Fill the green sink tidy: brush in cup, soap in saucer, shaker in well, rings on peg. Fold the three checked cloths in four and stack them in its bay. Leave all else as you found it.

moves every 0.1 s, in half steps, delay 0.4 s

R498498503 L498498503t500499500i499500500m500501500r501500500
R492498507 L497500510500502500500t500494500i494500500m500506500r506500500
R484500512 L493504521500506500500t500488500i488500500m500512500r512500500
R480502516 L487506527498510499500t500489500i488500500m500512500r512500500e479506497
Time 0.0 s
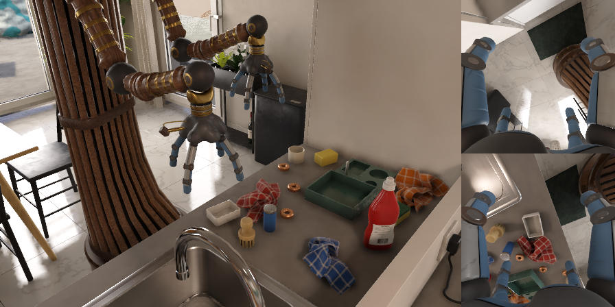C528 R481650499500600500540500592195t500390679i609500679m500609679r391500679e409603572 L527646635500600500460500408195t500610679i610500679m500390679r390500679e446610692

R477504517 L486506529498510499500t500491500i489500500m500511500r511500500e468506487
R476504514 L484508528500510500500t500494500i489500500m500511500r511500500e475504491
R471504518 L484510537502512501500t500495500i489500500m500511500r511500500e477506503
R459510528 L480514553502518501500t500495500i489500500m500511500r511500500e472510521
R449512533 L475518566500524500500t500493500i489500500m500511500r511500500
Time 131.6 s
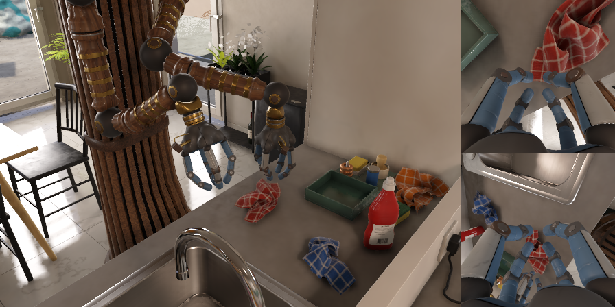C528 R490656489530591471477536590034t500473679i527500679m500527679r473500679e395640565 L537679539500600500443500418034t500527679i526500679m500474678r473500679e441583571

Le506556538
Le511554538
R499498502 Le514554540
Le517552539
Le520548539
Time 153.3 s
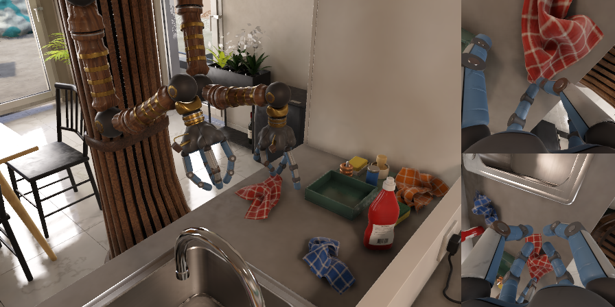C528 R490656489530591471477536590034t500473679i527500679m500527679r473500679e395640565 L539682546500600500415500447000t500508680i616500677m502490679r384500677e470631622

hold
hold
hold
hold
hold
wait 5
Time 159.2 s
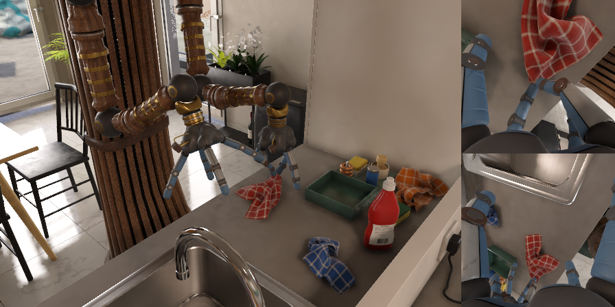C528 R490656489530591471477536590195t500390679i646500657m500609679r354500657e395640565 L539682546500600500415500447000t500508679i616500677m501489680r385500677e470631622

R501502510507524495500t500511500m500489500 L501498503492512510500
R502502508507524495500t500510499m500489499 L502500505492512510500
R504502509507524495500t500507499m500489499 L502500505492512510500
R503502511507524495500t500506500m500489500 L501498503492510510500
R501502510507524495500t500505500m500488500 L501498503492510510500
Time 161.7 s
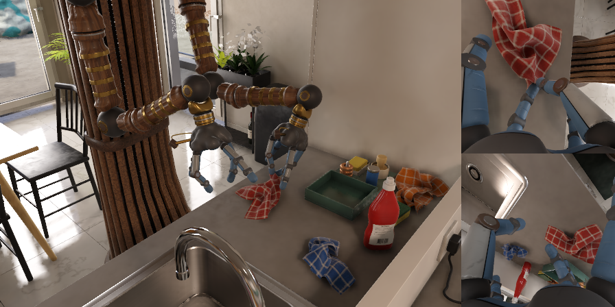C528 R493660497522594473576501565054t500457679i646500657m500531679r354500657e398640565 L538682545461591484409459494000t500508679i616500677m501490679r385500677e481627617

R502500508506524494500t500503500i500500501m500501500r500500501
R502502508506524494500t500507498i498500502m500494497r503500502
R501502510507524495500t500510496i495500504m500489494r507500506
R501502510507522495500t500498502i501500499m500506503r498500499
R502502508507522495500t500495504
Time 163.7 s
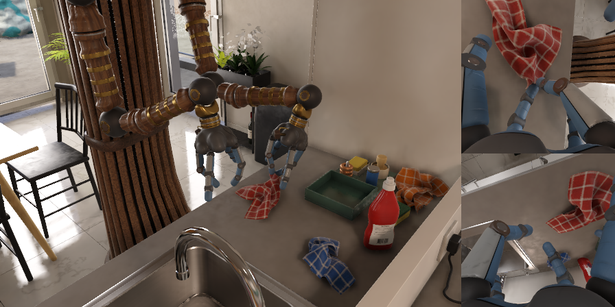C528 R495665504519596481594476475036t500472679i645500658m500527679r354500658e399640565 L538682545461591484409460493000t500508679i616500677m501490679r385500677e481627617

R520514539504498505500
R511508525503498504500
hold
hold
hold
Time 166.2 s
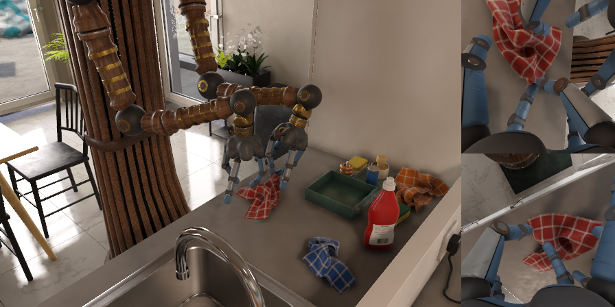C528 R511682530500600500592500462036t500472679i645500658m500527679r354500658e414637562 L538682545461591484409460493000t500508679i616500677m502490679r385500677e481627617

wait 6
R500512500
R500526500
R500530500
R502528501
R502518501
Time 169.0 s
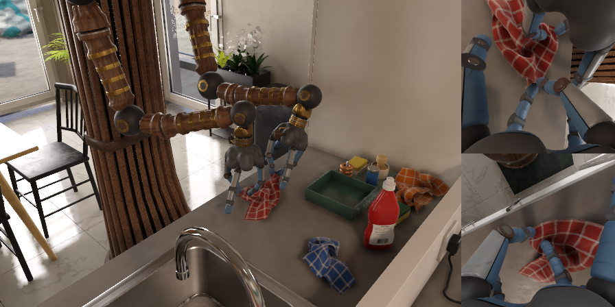C528 R511691529501600500592499462020t500480679i645500658m500520679r354500658e413637562 L538682545461591484409460493000t500508679i616500677m502490679r385500677e481627617

Rt500505500m500495500
Rt500506500m500495500
Rt500506500m500495500
Rt500507500m500493502
Rt500508499m500493501
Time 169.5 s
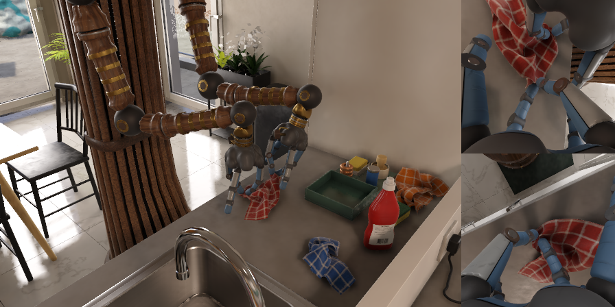C528 R511691529500600500592500462004t500488679i645500658m500512679r354500658e413637562 L538682545461591484409460493000t500508679i616500677m502490679r385500677e481627617

Rt500513493i498500502m500486492r502500502
Rt500523488i493500506m500474484r508500506
Rt500527484m500465476
Ri492500506m500465477r508500506
Ri492500506r508500506
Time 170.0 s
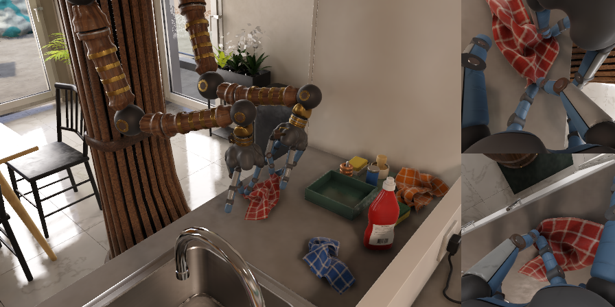C528 R511690529501600500592499462000t500490683i645500658m500506682r354500658e413637562 L538682545461591484409460493000t500508679i616500677m502490679r385500677e481627617

Ri492500506r508500505
Ri492500505r508500505
Ri492500505r508500505
R498504503i492500505r508500505
R498498503i492500505r509500505
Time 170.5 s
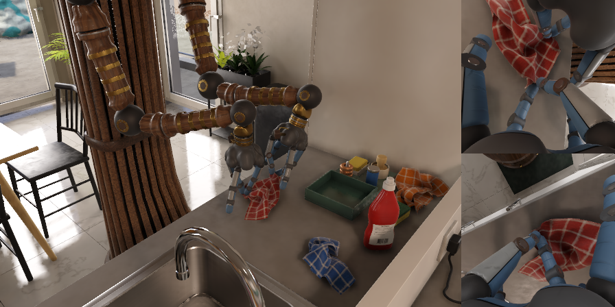C528 R511690529501600500592499462000t500493682i635500666m500506682r366500667e413637562 L538682545461591484409460493000t500508679i616500677m502490679r385500677e481627617

R499494502i492500504r509500504
R499490502r507500504
R498486503i496500502
R498486503i496500501
R499484502i497500501
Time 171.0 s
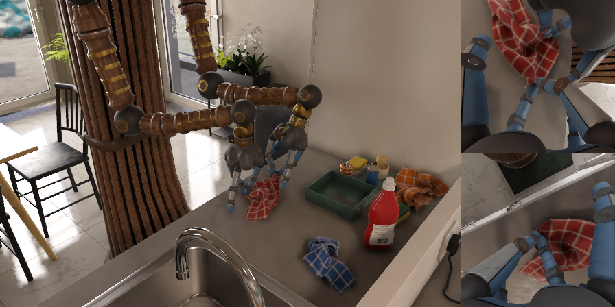C528 R511690529501600500592499462000t500494682i623500674m500507682r379500674e413637562 L538682545461591484409460493000t500508679i616500677m502490679r385500677e481627617

R497480496r501500500
R493476492
R492476493
R493482496t500501497i509500496m500499496r491500496
Rt500500497i518500491r482500490
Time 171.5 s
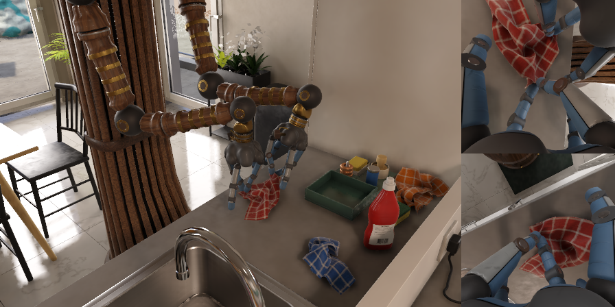C528 R511686529501600500592499462000t500494682i616500677m500507682r384500677e414637562 L538682545461591484409460493000t500508679i616500677m502490679r385500677e481627617

Ri521500487r478500487
R501500503t500501498i518500488m500498498r482500488
Rt500503498m500495497r489500492
Rt500504498i504500497m500494497r496500497
Ri500500499m500493496r501500500
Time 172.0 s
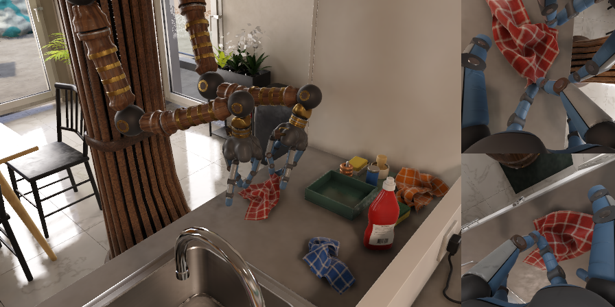C528 R509682527501600500592499462000t500492680i628500671m500509681r373500671e414637561 L538682545461591484409460493000t500508679i616500677m502490679r385500677e481627617

Ri499500500
Rt500503498i497500502m500494497r502500501
Rr502500502
Ri497500503
Ri498500502r503500502
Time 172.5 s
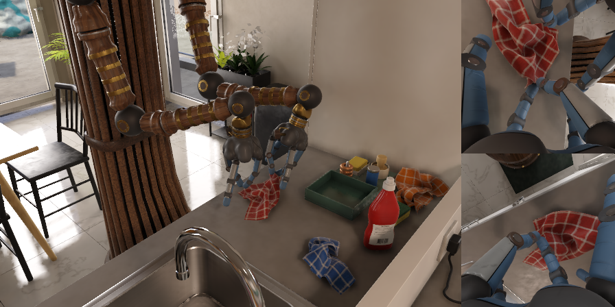C528 R509682527500600500592500462000t500493679i640500662m500509680r359500662e414637561 L538682545461591484409460493000t500508679i616500677m502490679r385500677e481627617

Ri497500502r503500502
hold
Rt500503498i498500501r501500501
hold
Ri499500501r501500501
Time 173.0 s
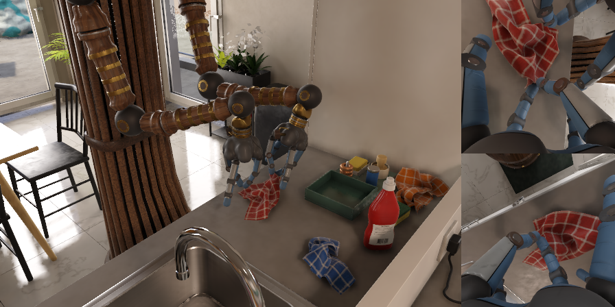C528 R509682527500600500592500462000t500493679i637500665m500508680r364500666e414637561 L538682545461591484409460493000t500508679i616500677m502490679r385500677e481627617

Ri499500501m500495496r502500501
Rt500503498 L501498503497502501500
R503498504500496500500t500496499i502500499m500503498r498500498 L501498503496502503500
R504498505500494500500t500482502i508500494m500516500r491500493 L500500504496502507500
R506498506500492500500t500476501i511500491m500526502r489500491 L499500502495504509500
R506500506500492500500t500479500i509500492m500522501r491500493 L499498502495504509500
R506500506500494500500t500489499r494500495 L500498504496502507500
R505498507500492500500t500497499r497500498 L500500504494502506500
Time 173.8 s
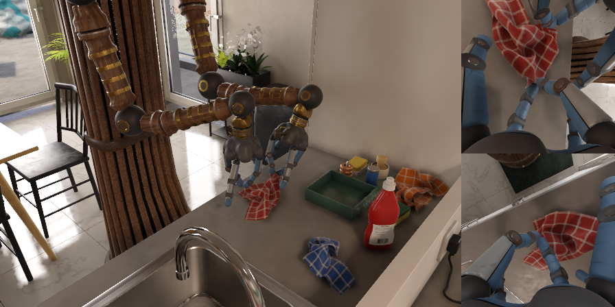C528 R510682527500600500593500463000t500490678i635500666m500509678r366500666e414637561 L538682545459590483409458495000t500508679i616500677m502490679r385500677e482627617

R505498507498492499500m500501500 L501500503493502508500
R506498506498494499500t500501500 L501500503496502507500
R506498506500494500500 L499498502498502503500
R506498506500492500500 L499498502
R504498505500492500500t500501500m500499500
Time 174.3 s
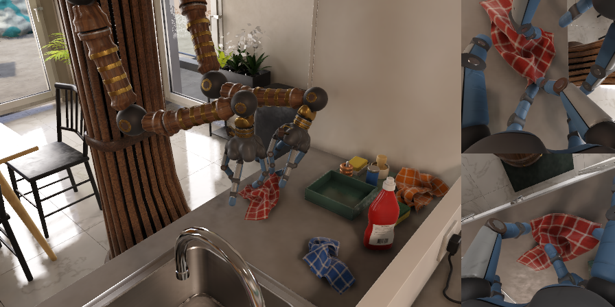C528 R512682529501600500596499471046t500467678i645500658m500533679r354500657e415637561 L538682545451585480413450500000t500509680i616500677m502490679r385500677e485625616

R504498505500494500500
R506500506500494500500
R506500506500492500500
R504498505500492500500
R503498506500494500500
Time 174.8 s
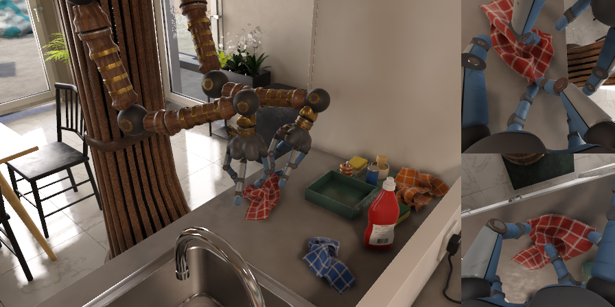C528 R513682529500600500597500477045t500468679i646500657m500533679r354500658e417636561 L538682545450584479414449501000t500509680i616500677m502490679r385500677e485625616

hold
hold
hold
hold
hold
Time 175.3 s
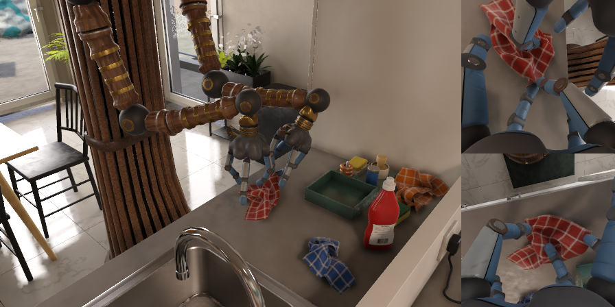C528 R515682530500600500599500483044t500468679i646500657m500532679r354500658e418636560 L538682545450584479414449501000t500509680i616500677m502490679r385500677e485625616

hold
hold
R499512502
R500524500
R500528500
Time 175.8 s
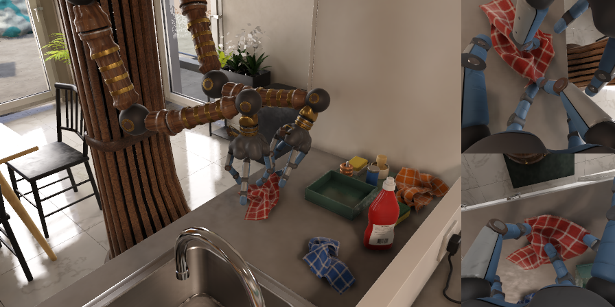C528 R515682530500600500599500483044t500468679i646500657m500532679r354500658e418636560 L538682545450584479414449501000t500509680i616500677m503490679r385500677e485625616

R501526503
R498518503
R499508502
R499504502
R501504503
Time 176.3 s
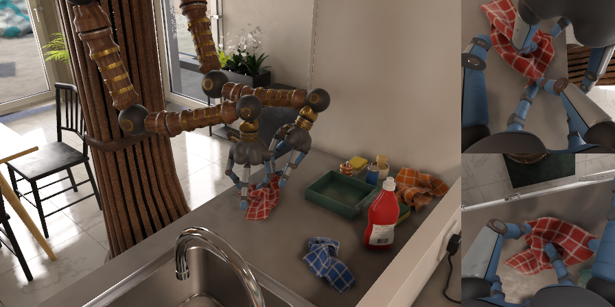C528 R515687530500600500599500483044t500468679i646500657m500532679r354500658e417636560 L538682545450584479414449501000t500508680i616500677m503490679r385500677e485625616

R501506503
R499504502
R499502502
hold
hold
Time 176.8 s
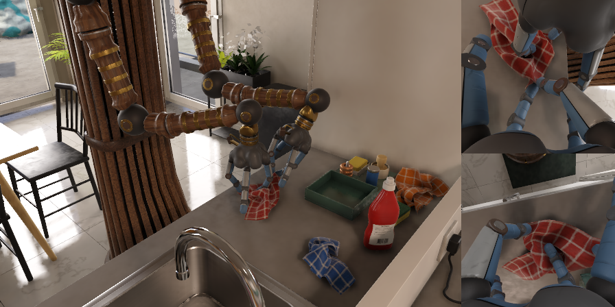C528 R515690530500600500599500483044t500468679i646500657m500532679r354500658e417636561 L538682545450584479414449501000t500508679i616500677m503490679r385500677e485625616

hold
hold
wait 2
Rt500499501
hold
hold
